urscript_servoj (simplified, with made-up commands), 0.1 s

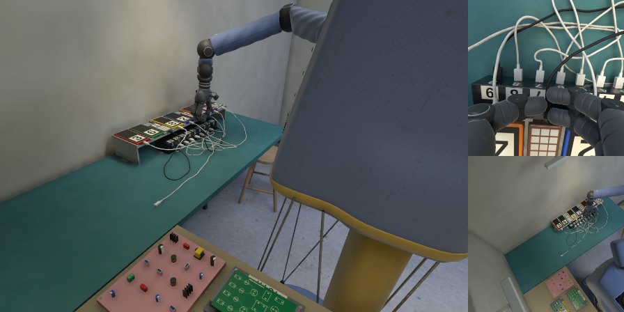R joints 102 52 -120 100 -66 3 48, 764 -399 99, 4 3 -100, 2 100 3, 0, tips 0 -10 159, 15 10 160, -15 13 160. Torso joints 751. Base. Camera -7 686 629, 40 -77 -49, -87 -49 5
servoj([1.7781, 0.9097, -2.0932, 1.7498, -1.1469, 0.0470, 0.8449])
rq_move(255)
set_thumb([0.000, -0.010, 0.159])
set_index([0.015, 0.010, 0.160])
set_middle([-0.015, 0.013, 0.160])
set_torso([0.751])
set_base([0.000, 0.000, 0.0000])

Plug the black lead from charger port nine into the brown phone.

servoj([1.7845, 0.9025, -2.1045, 1.7416, -1.1393, 0.0527, 0.8440])
set_thumb([0.000, 0.000, 0.152])
set_index([0.015, 0.001, 0.155])
set_middle([-0.015, 0.004, 0.155])
